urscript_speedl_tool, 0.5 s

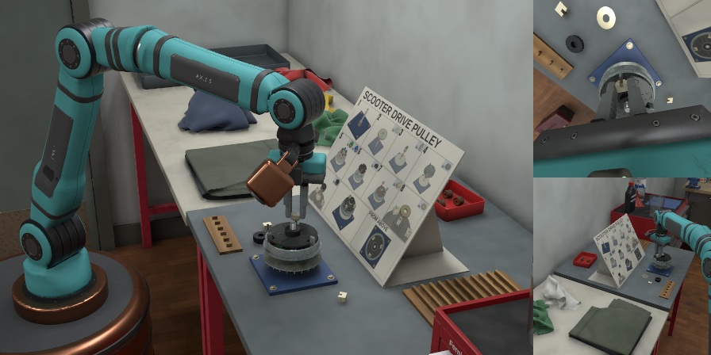R 52 670 1294, 0 100 0, 98 0 -18, 17. Base. Camera 786, 0 42 91, 100 1 0

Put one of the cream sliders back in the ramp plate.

speedl(in_tool([0.003, 0.002, 0.020, 0.00, 0.00, 0.00]), a=5)
rq_move(255)
set_base([0.000, 0.000, 0.000])
